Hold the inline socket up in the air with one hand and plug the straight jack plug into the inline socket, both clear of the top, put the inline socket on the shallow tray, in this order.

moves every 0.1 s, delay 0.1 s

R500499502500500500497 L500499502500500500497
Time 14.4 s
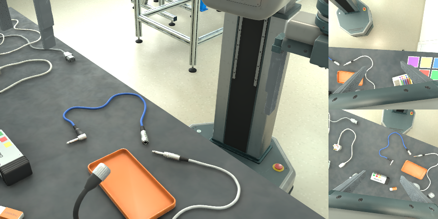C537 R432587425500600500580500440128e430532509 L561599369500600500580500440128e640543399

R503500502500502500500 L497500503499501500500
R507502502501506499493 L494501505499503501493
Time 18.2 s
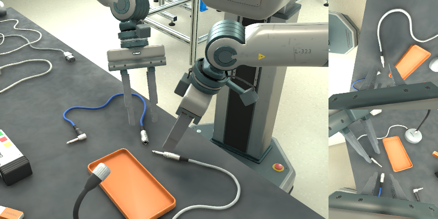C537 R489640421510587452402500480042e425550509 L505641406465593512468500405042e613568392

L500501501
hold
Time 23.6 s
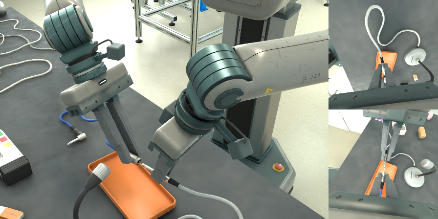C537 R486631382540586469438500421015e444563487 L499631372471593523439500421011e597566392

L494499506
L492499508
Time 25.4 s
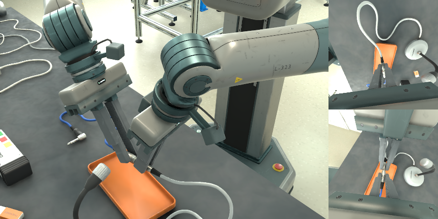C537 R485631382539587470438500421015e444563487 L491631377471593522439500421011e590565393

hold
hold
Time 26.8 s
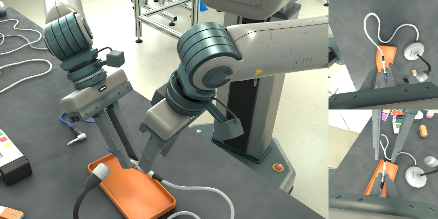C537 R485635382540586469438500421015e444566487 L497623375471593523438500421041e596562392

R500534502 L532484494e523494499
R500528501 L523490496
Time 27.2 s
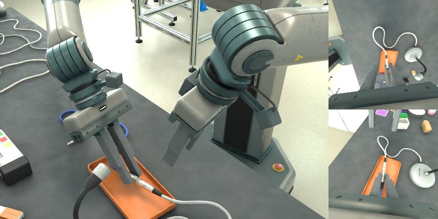C537 R485647383542584467438500422015e443574489 L508617372470593523439500421041e606559392

R499505502
hold
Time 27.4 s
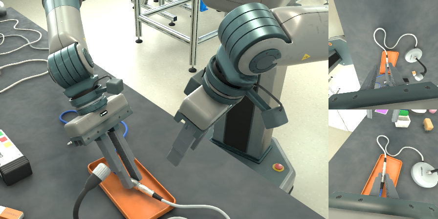C537 R485649382542584466438500422015e443576489 L509617372471593523438500421041e607559392

hold
hold
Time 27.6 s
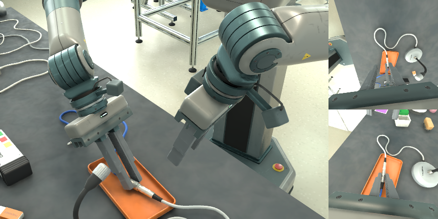C537 R485650383542584466438500422015e443576489 L509617372471593523438500421041e607559392

R500499501500500500510
R500499501500500500505
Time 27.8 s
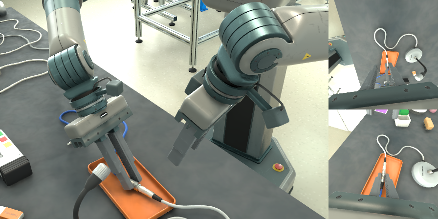C537 R485650383542584466438500422015e443577489 L509617372471593523438500421041e607559392

hold
R500498502500500500506
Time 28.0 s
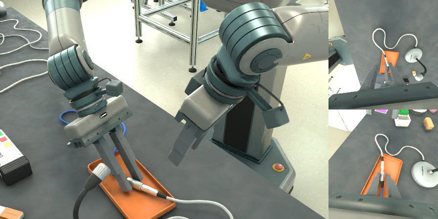C537 R485650382542584466438500422020e444577489 L509617372471593523438500421041e607559392

hold
hold
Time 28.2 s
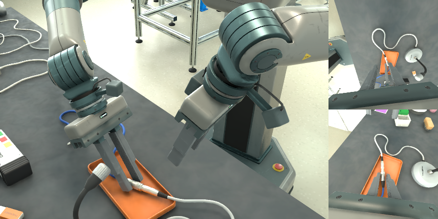C537 R485650382542584466438500422026e444577488 L509617372471593523438500421041e607559392

R500498502499501500507
hold
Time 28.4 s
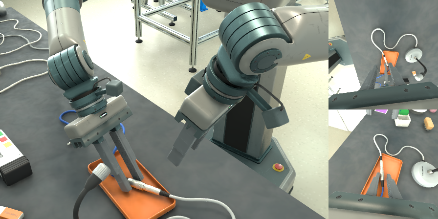C537 R485650383542584466438500422026e443576489 L509617372471593523438500421041e607559392

R500497502
R499493503500500500500
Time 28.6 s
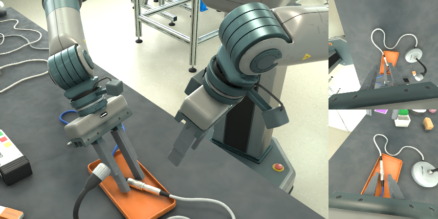C537 R485650383542584466437500422033e443576489 L509617372471593523438500421041e607559392

R496487504500500500509
R492475508
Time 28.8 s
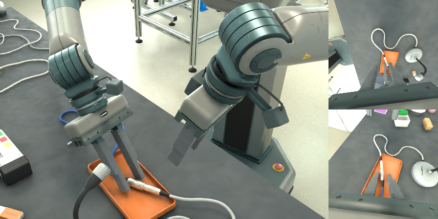C537 R485649383542584466437500422033e443576489 L509617372471593523438500421041e607559392

R488463511
R483451515
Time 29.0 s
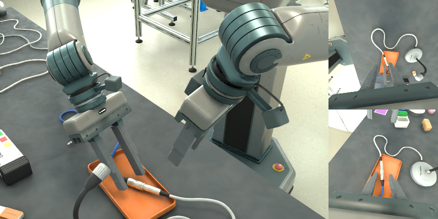C537 R484647383542584466437500422042e442575490 L509617371471593523438500421041e607559392

R482445517
R483451515
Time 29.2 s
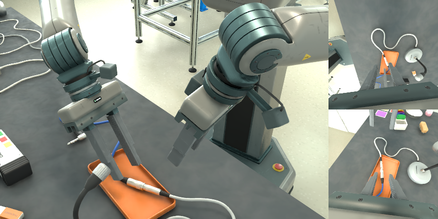C537 R482640385542584465437500422042e439570492 L509617372471593523438500421041e607559392

R488463512
R493478507
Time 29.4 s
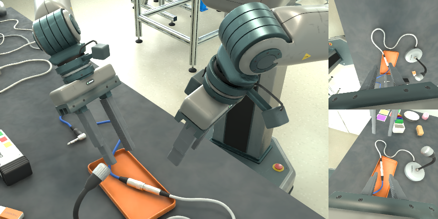C537 R480634387542584465437499422042e436566495 L509617372471593523438500421041e607559392

hold
hold
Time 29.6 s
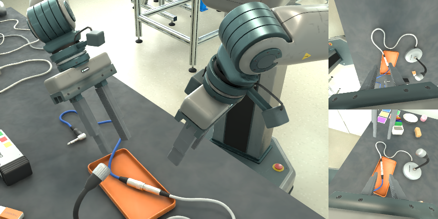C537 R478628389542584465437499422042e434563496 L509617372471593523438500421041e607559392

hold
hold
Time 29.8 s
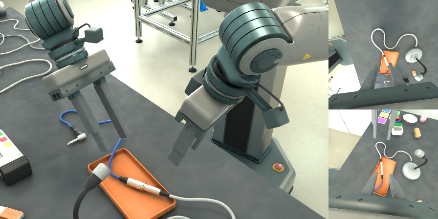C537 R477627389542584466437500422042e434563496 L509617371471593523438500421041e607559392

hold
hold
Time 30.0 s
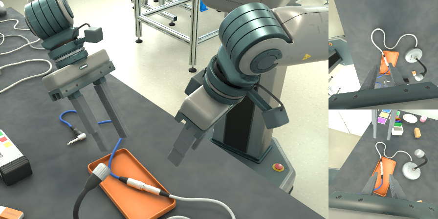C537 R477627389542584466437500422042e434563496 L509617372471593523438500421041e607559392

R500499502
hold
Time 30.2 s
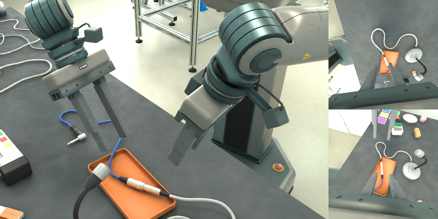C537 R477627389542584466437500422042e434563496 L509617372471593523438500421041e607559392

hold
hold
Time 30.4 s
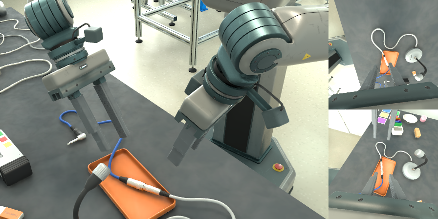C537 R477627389542584466437500422042e434563496 L509617372471593523438500421041e607559392

done
